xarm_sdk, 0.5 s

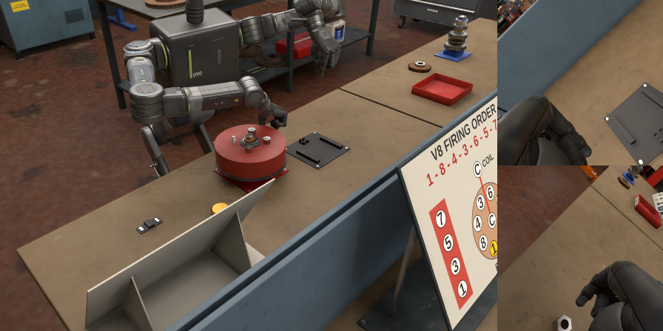R 394 68 869, -1 1 -100, -17 99 1, 21, tips 15 22 124, 15 71 125, 6 44 74, -10 40 66, -21 39 59. L 419 257 1046, 0 -1 -100, -100 -2 0, 0, tips 21 -44 81, 18 -48 125, 6 -44 74, -10 -40 66, -22 -39 60. Base. Camera 1424 -686 1639, -69 44 -58, 55 83 -3
right.set_servo_cartesian([394.0, 67.5, 869.1, 179.6, -0.3, -170.2])
right.set_gripper_position(182)
right.move_thumb(15.2, 22.2, 124.3)
right.move_index(15.4, 71.5, 125.3)
right.move_middle(5.9, 44.0, 74.2)
right.move_ring(-9.9, 40.3, 65.9)
right.move_little(-21.3, 39.2, 59.3)
left.set_servo_cartesian([419.2, 257.3, 1046.5, -179.9, -0.6, -88.9])
left.set_gripper_position(0)
left.move_thumb(21.1, -44.4, 80.7)
left.move_index(17.6, -48.0, 124.6)
left.move_middle(5.8, -43.8, 74.2)
left.move_ring(-9.9, -40.3, 65.9)
left.move_little(-22.1, -38.7, 59.9)
base.move(0.0, 0.0, 0.0)

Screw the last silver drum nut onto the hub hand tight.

right.set_servo_cartesian([395.0, 65.7, 841.2, 180.3, -0.1, -170.2])
right.set_gripper_position(183)
right.move_thumb(15.4, 22.1, 124.2)
right.move_index(15.0, 71.7, 125.2)
right.move_middle(5.8, 44.0, 74.2)
right.move_ring(-9.9, 40.2, 65.6)
right.move_little(-20.8, 38.4, 58.6)
left.set_servo_cartesian([419.2, 257.3, 1046.4, -179.9, -0.7, -88.9])
left.move_thumb(21.7, -44.6, 80.8)
left.move_index(17.2, -48.4, 124.4)
left.move_middle(5.8, -43.8, 74.1)
left.move_ring(-10.0, -39.9, 66.4)
left.move_little(-22.1, -38.8, 59.8)
base.move(-0.2, 0.0, 0.0)
